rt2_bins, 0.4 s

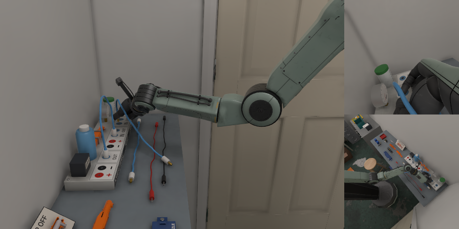R 835 48 63, 76 19 -63, 21 -98 -3, 3, tips 22 39 130, 24 69 132, 8 55 76, -14 52 67. Base. Camera 106 768 467, 51 -77 -37, -84 -55 0

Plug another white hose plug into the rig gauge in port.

0 128 128 128 128 128 128 255 128 128 128 128 128 128 128 128 128 128 128 128 128 128 128
